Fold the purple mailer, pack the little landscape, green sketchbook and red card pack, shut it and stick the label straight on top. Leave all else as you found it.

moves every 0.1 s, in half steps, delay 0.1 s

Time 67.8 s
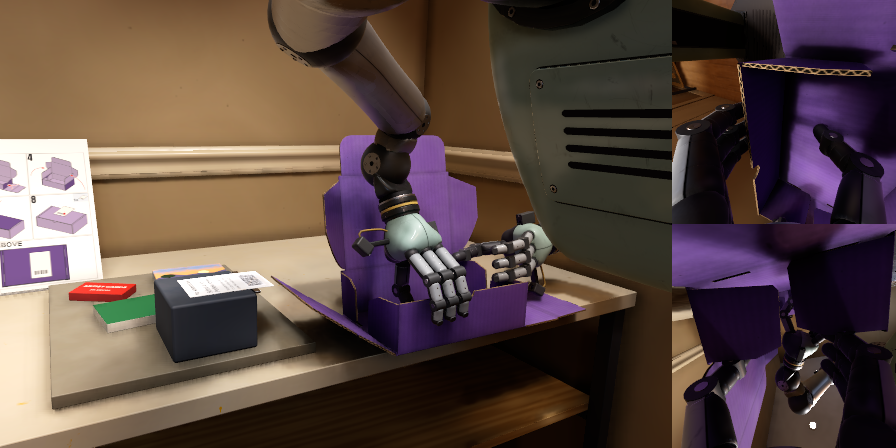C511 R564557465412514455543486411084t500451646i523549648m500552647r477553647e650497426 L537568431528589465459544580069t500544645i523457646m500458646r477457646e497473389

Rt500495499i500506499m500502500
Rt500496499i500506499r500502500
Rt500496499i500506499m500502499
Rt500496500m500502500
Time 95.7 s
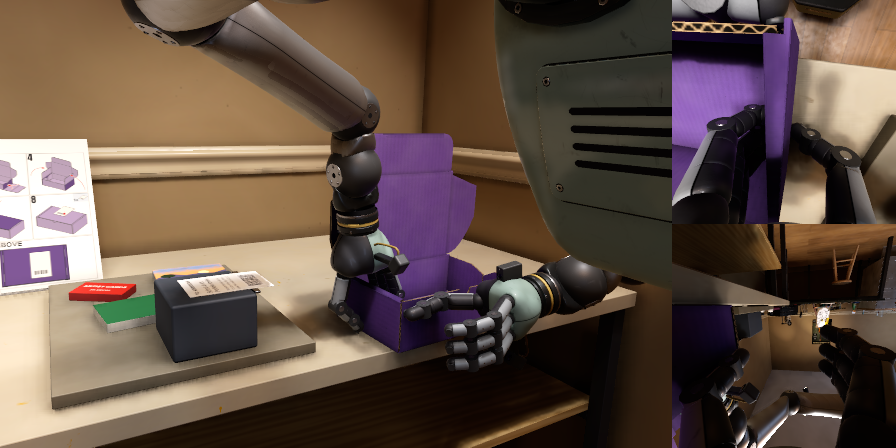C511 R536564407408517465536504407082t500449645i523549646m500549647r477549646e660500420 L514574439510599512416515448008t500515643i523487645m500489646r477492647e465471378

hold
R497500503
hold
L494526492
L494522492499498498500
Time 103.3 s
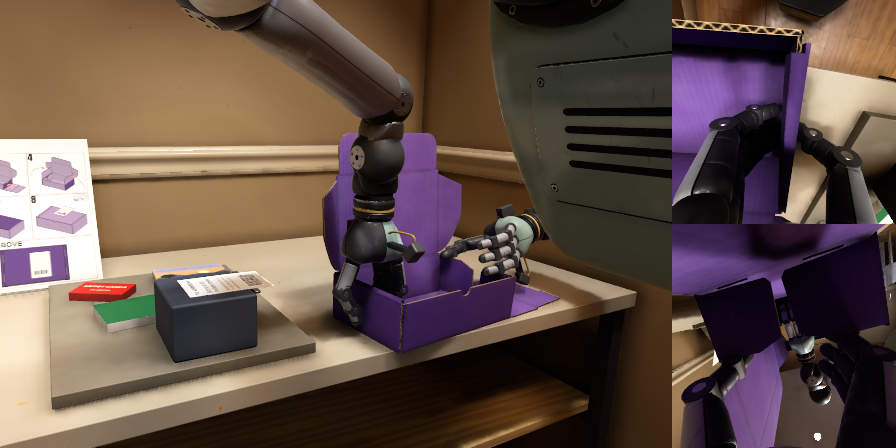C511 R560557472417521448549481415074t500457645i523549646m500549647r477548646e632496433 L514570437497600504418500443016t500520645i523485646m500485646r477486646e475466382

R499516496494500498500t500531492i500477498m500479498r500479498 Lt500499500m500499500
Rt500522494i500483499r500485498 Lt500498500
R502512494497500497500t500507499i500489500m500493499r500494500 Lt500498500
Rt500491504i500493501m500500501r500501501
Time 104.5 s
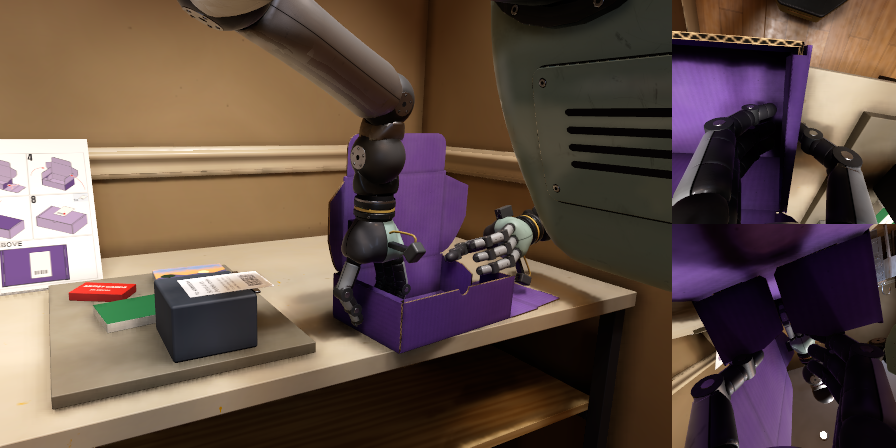C511 R560557472418520447549477416052t500466644i523536647m500536647r477535646e630496433 L514570437497600504418500443018t500519645i523483646m500483646r477483646e475466383

Rt500481500
hold
hold
R498518499495500496500
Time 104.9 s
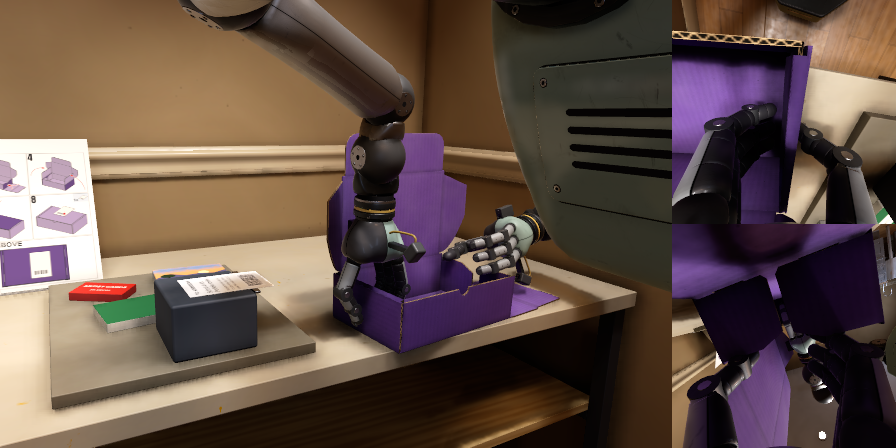C511 R560557472417520447548478415057t500461645i523536647m500536647r477536646e631496433 L514570437497600504418500443018t500519645i523483646m500483646r477483646e475466383

L498500501
L497502503
R501518498t500485500
Rt500486500
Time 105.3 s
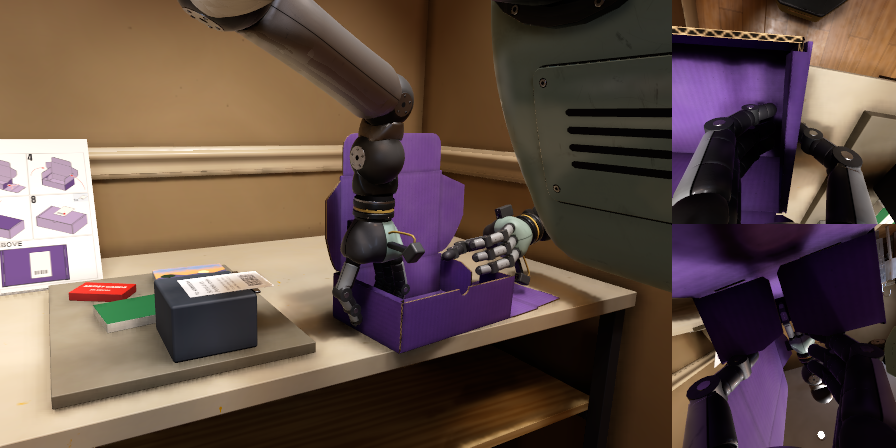C511 R560557472417520447549478416057t500461645i523536647m500536647r477536646e630496433 L514570437497600504418500443018t500519645i523483646m500483646r477483646e475466383

Rt500491500
Rt500502500i500497500m500498500r500498500
Rt500507499i500496499m500496499r500496499 Lt500497500i500502500m500503500r500502500
Rt500508499i500495499 L494500498500498500500t500495500i500504500m500505500r500504500
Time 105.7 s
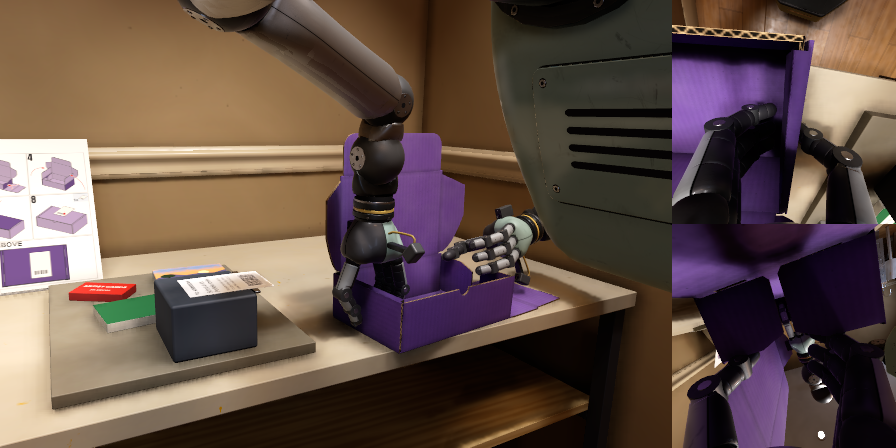C511 R560557472417520447549478415053t500464645i523536647m500535647r477535646e630496433 L514570437497600504418500443018t500519645i523483646m500483646r477483646e475466383

Rt500503500i500497500m500498500r500498500 L495498496
Rt500499500i500498500m500501500r500501500 Lt500495500i500504500m500505500r500504500
Rt500496501i500499500r500502501 L499502498t500495500i500504500m500505500r500504500
Ri500499500m500502500 L501510498499500504500t500495500i500504500m500505500
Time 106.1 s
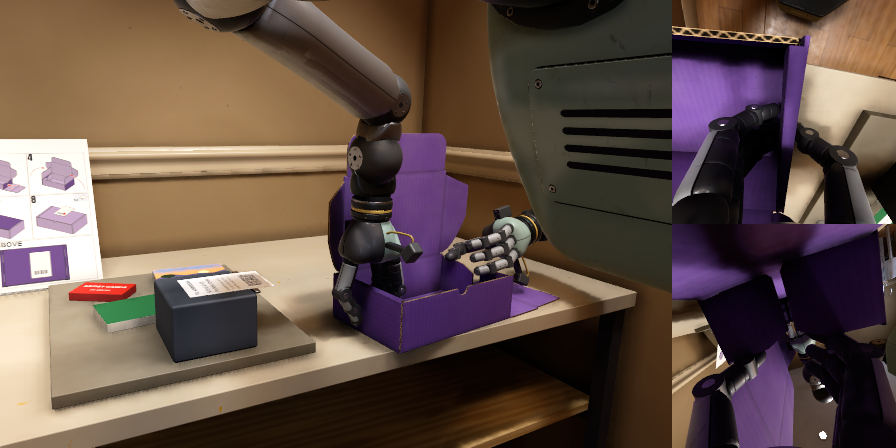C511 R560558473417520447549477416045t500470644i523535646m500533646r477533646e630496433 L513570437497600504419500442009t500514645i523487646m500488647r477487646e474466382

Rt500495501 L501516498496498505500t500501500i500504501m500500499r500504501
Rr500501500 L501518498496500505500i500499500m500499499r500504500
Ri500500501 L499516498496500505500t500498499i500500499m500501500r500499500
Rt500495501 Lt500485494i500506497m500508498r500504497
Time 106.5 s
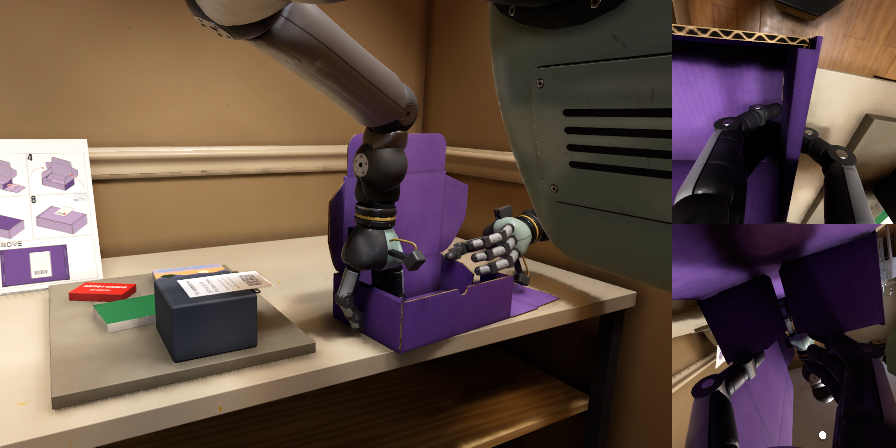C511 R560558473417520447549477416048t500468644i523535646m500534646r477534647e630496433 L514573437493600502419496442009t500515645i523489646m500489646r477490647e477468384

Rm500501501r500501500 Lt500474487i500511496m500514495r500510495
Ri500499500 Lt500468481i500516494m500518492r500515493
Lr500515493
hold
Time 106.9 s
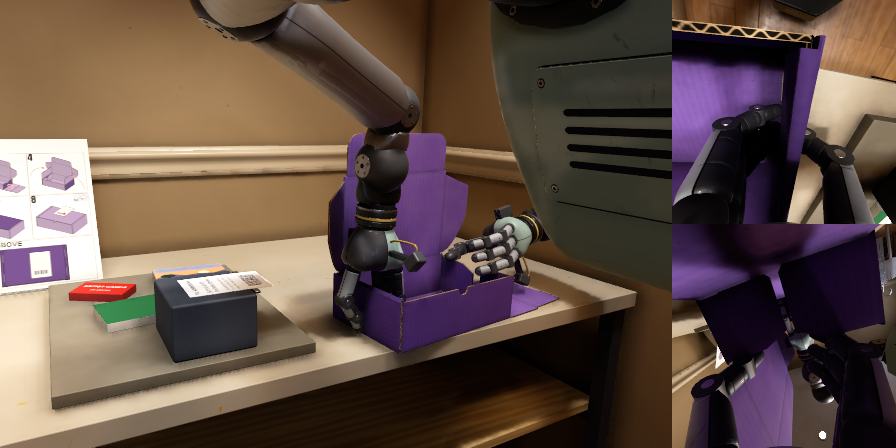C511 R560558472417520447549477416050t500467644i523536647m500535647r477535646e630496433 L514573437493600501419495441003t500511645i523490645m500490646r477490646e478468384

L500500500500500500500
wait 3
Lt500477487i500511495m500513494r500511495
Lt500492497i500504499m500505499r500504499
Lt500501500i500499500m500499500r500499500
hold
Li500499500m500499500r500499500
Lt500500499i500499500m500499500r500499500
Lt500502499i500496500m500497500r500497500
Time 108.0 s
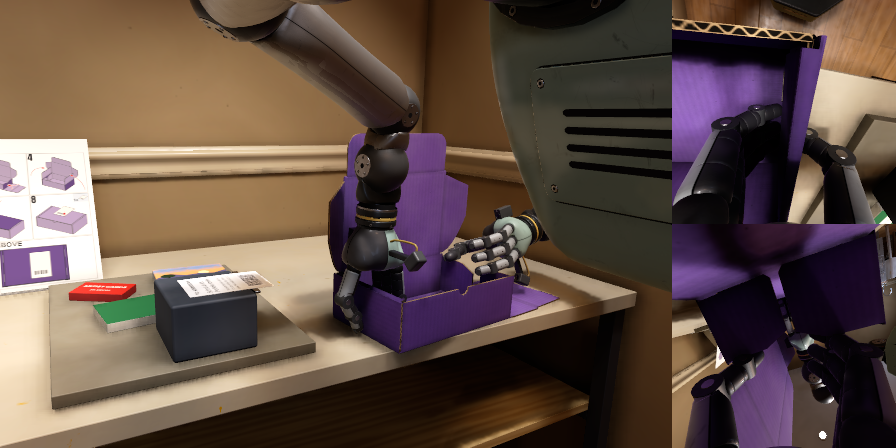C511 R560558472417520447549477416050t500467644i523536647m500535647r477535646e630496433 L514573437493600501419495441007t500514645i523489646m500489646r477489646e479468384

Lt500507499i500491500m500491500r500493500
Lt500512500i500486501m500486500r500489501
Lt500510500i500484501m500485500
Lt500506500i500486501m500487500
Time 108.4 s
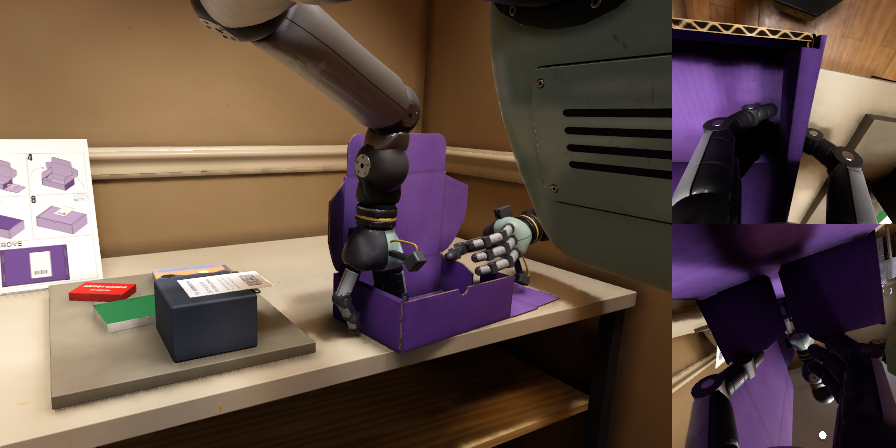C511 R560558472417520447549477416050t500467644i523536647m500535647r477535646e630496433 L514573437493600501419495441023t500521645i523482645m500481646r477481646e479468384

Lt500502500i500488501m500491500
Li500491502r500499500
Lm500498500
L499498498m500501500
